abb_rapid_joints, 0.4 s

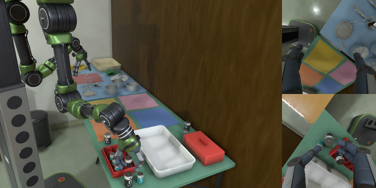R joints 93 -4 111 17 -71 154, 88 -633 901, 0 1 -100, -39 92 1, 41, tips 0 -29 145, 12 29 146, -12 29 146. L joints -5 -2 131 -10 -90 -168, 462 202 1026, 0 0 -100, 98 17 0, 126, tips 0 75 145, 12 -74 147, -12 -74 147. Torso joints 698. Base. Camera -408 -1111 1523, 70 60 -40, 66 -75 3
T_ROB_R: MoveAbsJ [93.4,-4.1,110.8,17.4,-71.1,153.7], vmax, fine, tool0;
T_ROB_R: g_MoveTo 41.4;
T_ROB_R: Set_thumb [0.0,-29.5,145.0];
T_ROB_R: Set_index [11.5,28.8,146.5];
T_ROB_R: Set_middle [-11.5,29.3,146.3];
T_ROB_L: MoveAbsJ [-5.5,-2.3,131.2,-9.8,-90.0,-168.0], vmax, fine, tool0;
T_ROB_L: g_MoveTo 126.1;
T_ROB_L: Set_thumb [0.0,75.2,145.4];
T_ROB_L: Set_index [11.5,-74.1,146.5];
T_ROB_L: Set_middle [-11.5,-74.1,146.5];
Set_torso [698.2];
Set_base [0.0,0.0,0.0];

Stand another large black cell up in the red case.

T_ROB_R: MoveAbsJ [93.4,-4.4,109.5,17.6,-69.5,153.0], vmax, fine, tool0;
T_ROB_R: g_MoveTo 41.5;
T_ROB_R: Set_thumb [0.0,-29.6,144.9];
T_ROB_R: Set_index [11.5,29.4,146.4];
T_ROB_R: Set_middle [-11.5,29.4,146.2];
Set_base [0.1,-0.2,0.0];
